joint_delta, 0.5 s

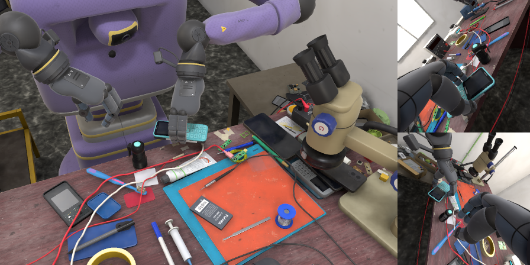R joints 100 42 -73 115 83 -68 16, 520 -91 913, -1 0 -100, 54 84 0, 22, tips 16 21 106, 26 59 107, 7 59 107. L joints 94 40 -88 126 44 -70 64, 509 79 810, 5 -3 -100, -88 47 -6, 47, tips 17 -10 105, 26 -72 106, 7 -72 106. Torso joints 181. Camera 1108 -126 1413, -66 27 -70, 38 92 0

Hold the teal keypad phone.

R499484497493494501503499t500500500i500500500m500500500 L515589488492648670212485t500482498i500514498m500508499
